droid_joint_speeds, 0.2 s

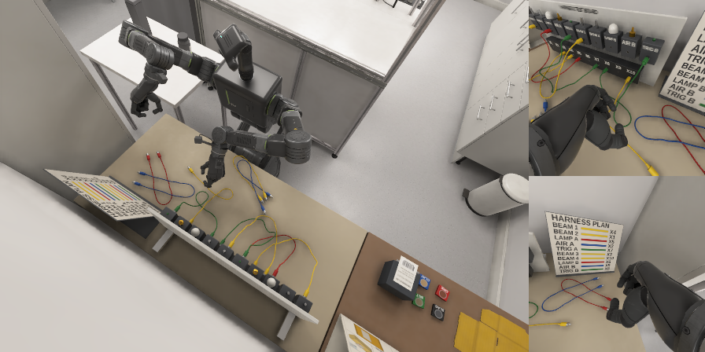R joints 146 43 -91 108 -89 101 -78, 472 -171 322, 16 22 -96, 82 -58 0, 13, tips 17 27 106, 17 66 108, 6 44 74, -10 40 66, -21 39 59. L joints 133 31 -113 122 -113 77 -25, 515 74 120, 34 -43 -84, -67 -73 11, 16, tips 17 -24 107, 17 -67 108, 6 -43 74, -10 -40 66, -21 -39 60. Torso joints 173. Base. Camera 819 459 1105, -42 -15 -89, -51 86 9

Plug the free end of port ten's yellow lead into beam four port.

[0.01, 0.00, 0.01, -0.01, 0.01, 0.01, -0.01, 0.87, 0.000, 0.000, 0.000, 0.000, 0.000, 0.000, 0.000, 0.000, 0.000, 0.000, 0.000, 0.000, 0.000, 0.000, 0.000, -0.08, 0.14, -0.02, 0.07, -0.24, -0.44, -0.55, 0.85, 0.001, -0.017, 0.003, 0.001, 0.009, 0.005, 0.000, -0.006, 0.004, 0.000, -0.005, 0.000, 0.004, 0.000, 0.000, -0.004, 0.000, 0.000, 0.00]
